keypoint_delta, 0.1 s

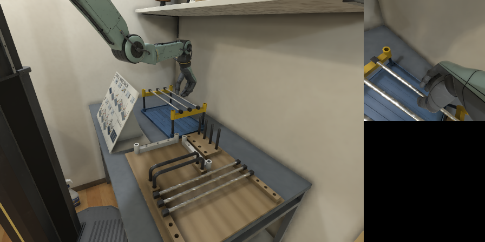R 10 357 1041, -36 91 -19, 74 40 54, 25, tips 19 34 149, 31 78 150, 8 78 150, -13 48 80. Base. Camera 524, 2 46 89, 100 -5 0

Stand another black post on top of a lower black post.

R500497500497498498504502503t500500500i500500500m500500500r500500500 B500500500
